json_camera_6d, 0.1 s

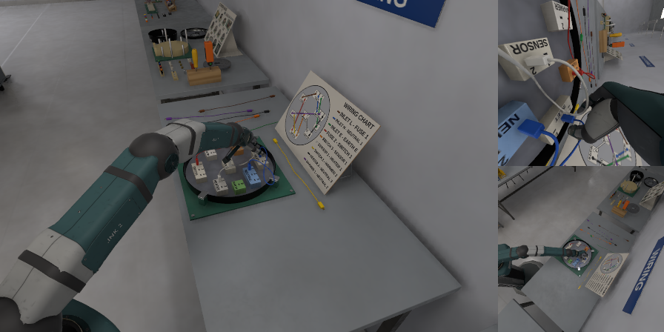R 38 -64 1134, 64 45 62, -28 -61 74, 15, tips 15 26 124, 15 69 125, 7 43 72. Base. Camera 766, 0 -76 -65
{"arm": {"position": [0.038, -0.064, 1.134], "rotation": [-0.716, 0.645, 0.268, -0.277, -0.615, 0.739], "gripper": 0.015, "thumb": [0.015, 0.026, 0.124], "index": [0.015, 0.069, 0.125], "middle": [0.007, 0.043, 0.072]}, "base": [0.000, 0.000, 0.000]}

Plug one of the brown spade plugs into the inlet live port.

{"arm": {"position": [0.032, -0.069, 1.129], "rotation": [-0.715, 0.647, 0.265, -0.281, -0.614, 0.738], "gripper": 0.014, "thumb": [0.015, 0.026, 0.124], "index": [0.015, 0.067, 0.125], "middle": [0.007, 0.044, 0.074]}, "base": [0.000, 0.000, 0.000]}
